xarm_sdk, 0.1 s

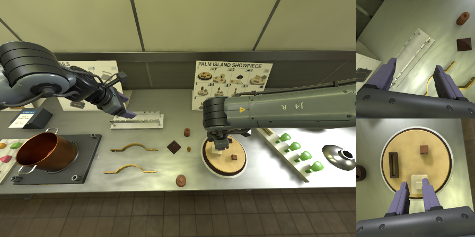R 433 -198 125, -1 -31 -95, -100 3 0, 28. L 556 203 247, 37 -23 -90, -85 -48 -23, 76. Base. Camera 231 -1 635, 56 -1 -83, -2 -100 0
right.set_servo_cartesian([432.8, -197.6, 124.7, -179.8, -18.3, -92.0])
right.set_gripper_position(254)
left.set_servo_cartesian([556.5, 202.6, 247.1, -165.6, -21.9, -66.2])
left.set_gripper_position(687)
base.move(0.0, 0.0, 0.0)

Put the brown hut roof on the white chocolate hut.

right.set_servo_cartesian([439.8, -219.6, 129.6, -179.8, -19.3, -83.0])
left.set_servo_cartesian([534.9, 170.3, 215.1, -168.3, -23.5, -62.7])
base.move(0.0, -0.1, 0.0)
